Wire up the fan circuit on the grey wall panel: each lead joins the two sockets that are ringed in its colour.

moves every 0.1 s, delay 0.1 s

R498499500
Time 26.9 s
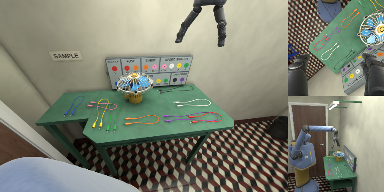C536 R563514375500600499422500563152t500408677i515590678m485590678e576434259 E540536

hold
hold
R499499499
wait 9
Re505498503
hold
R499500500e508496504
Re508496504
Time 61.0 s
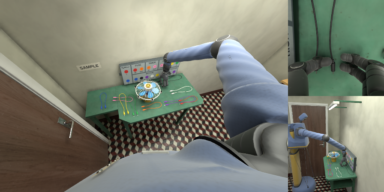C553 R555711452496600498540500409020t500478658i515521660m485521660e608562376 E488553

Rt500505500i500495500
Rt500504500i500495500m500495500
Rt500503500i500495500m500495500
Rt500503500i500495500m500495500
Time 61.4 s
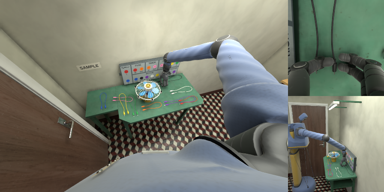C553 R555711452495600498540500409008t500484659i515514660m485515660e608562376 E488553

Rt500503500i500495500m500495500
Rt500499500i500495500m500499500
Ri500495500m500501500
Rt500503498i500499499m500496498
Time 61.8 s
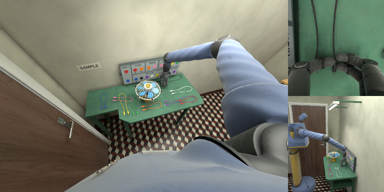C553 R555711452495600498540500409004t500484659i515509660m485512661e608562376 E488553

Rt500509495i500496497m500492496
Rt500513493i500493495m500489494
Rt500512494i500493496m500489495
Rm500489495
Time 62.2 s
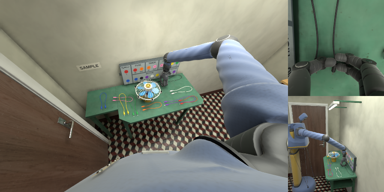C553 R555711452495600498540500409000t500488657i515506658m485511659e608562376 E488553

Rt500511494i500494497
Ri500493496m500488494
Rt500511493
hold
hold
R499499498
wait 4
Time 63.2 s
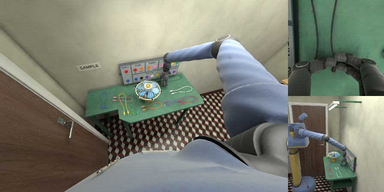C553 R554711452495600498540500409000t500489657i515505658m485511660e609562376 E488553

R499488499
R500475499500501500500
R502460500500503500500
R504450500500507501500
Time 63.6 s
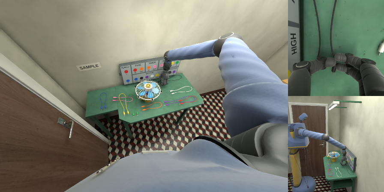C553 R555704452495600498539500408000t500489657i515505658m485511660e610559376 E488553

R509439502501514503500
R514431503502520505500e536473483
R518426504502524506500e539473479
R517425504503525506500e536475478
